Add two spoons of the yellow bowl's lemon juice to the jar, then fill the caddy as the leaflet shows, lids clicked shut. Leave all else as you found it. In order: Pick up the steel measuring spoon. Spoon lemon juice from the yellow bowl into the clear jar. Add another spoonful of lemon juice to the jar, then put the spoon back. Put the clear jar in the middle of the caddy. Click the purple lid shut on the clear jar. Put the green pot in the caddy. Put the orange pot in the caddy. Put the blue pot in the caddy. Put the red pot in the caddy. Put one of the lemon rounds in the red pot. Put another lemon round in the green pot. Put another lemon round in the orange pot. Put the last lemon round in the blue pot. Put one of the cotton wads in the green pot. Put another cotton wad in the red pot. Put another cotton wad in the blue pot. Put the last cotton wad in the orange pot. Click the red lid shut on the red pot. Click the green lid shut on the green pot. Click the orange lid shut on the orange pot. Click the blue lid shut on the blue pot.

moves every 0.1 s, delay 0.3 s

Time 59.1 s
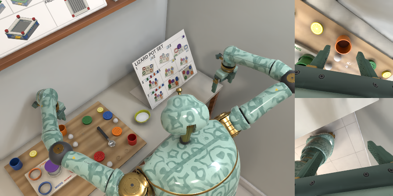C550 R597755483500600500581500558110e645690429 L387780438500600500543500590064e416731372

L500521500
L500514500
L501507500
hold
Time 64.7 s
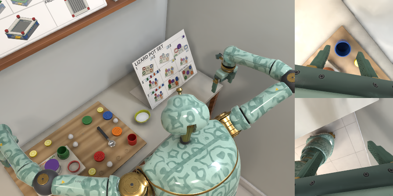C550 R597755483500600500581500558110e645690430 L342779390483598503518500598064e408733344

L500525499
L500522499
L500515500
L501507500
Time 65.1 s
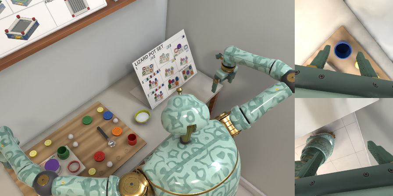C550 R597755483500600500581500558110e645690430 L342784390483598503518500598064e408735343

hold
hold
L500499500500500500460
L500499500500500500460
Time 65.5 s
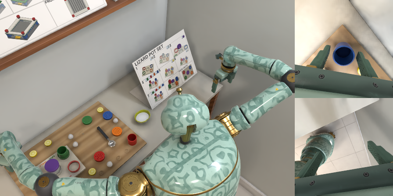C550 R597755483500600500581500558110e645690430 L342791390483598504518500598064e408738343

L500499500500500500460
L501500499500500500490
L501498500500500500490
L500490500500500500490
